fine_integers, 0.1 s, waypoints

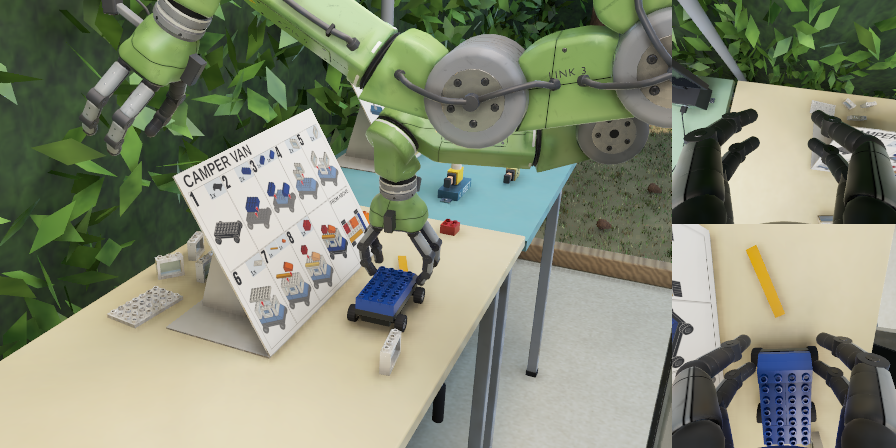R 365 -157 53, 0 -17 -99, -100 -4 0, 73, tips 18 -45 146, 18 44 147, -18 42 147, -18 -43 146. L 580 242 378, 56 6 -82, 10 -100 0, 59, tips 18 38 147, 18 -37 147, -18 -37 147, -18 38 147. Base. Camera -19 909 629, 39 -83 -40, -90 -43 0
36526,-15672,5251,21726,-20917,1835,7281,1842,-4451,14642,1842,4430,14674,-1842,4186,14672,-1842,-4319,14632,57994,24220,37781,-29679,-1433,-9231,5923,1842,3782,14678,1842,-3741,14653,-1842,-3731,14686,-1842,3759,14657,0,0,0

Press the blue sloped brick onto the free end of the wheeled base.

36468,-15609,6608,21714,-20938,1874,7326,1842,-4438,14642,1842,4441,14674,-1842,4379,14682,-1842,-4435,14631,57970,24188,37795,-29695,-1472,-9209,5956,1842,3763,14675,1842,-3773,14657,-1842,-3764,14690,-1842,3765,14650,-32,7,3
